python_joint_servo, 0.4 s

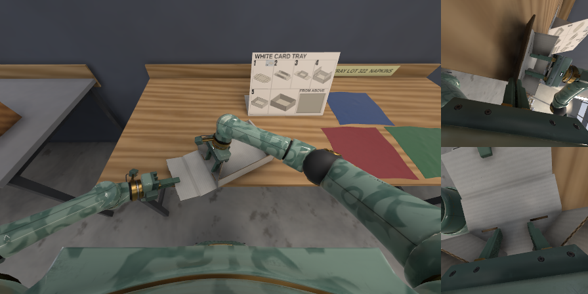R joints 58 9 -72 74 97 -93 -32, 446 41 19, -16 32 -93, 89 45 0, 54. L joints 7 62 -46 113 124 -19 11, 361 172 31, 41 -80 -44, 20 -39 90, 2. Torso joints 345. Base. Head 0 54. Camera 136 0 571, 58 0 -81, 0 -100 0
right.servo_j([1.018, 0.150, -1.251, 1.285, 1.686, -1.625, -0.553])
right.gripper.move(0.054)
left.servo_j([0.122, 1.078, -0.803, 1.966, 2.156, -0.326, 0.191])
left.gripper.move(0.002)
torso.move(0.345)
base.move(0.000, 0.000, 0.000)
head.move(0.001, 0.948)

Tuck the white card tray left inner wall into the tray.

right.servo_j([1.012, 0.146, -1.249, 1.268, 1.678, -1.615, -0.572])
right.gripper.move(0.057)
left.servo_j([0.129, 1.081, -0.811, 1.966, 2.149, -0.323, 0.200])
left.gripper.move(0.004)
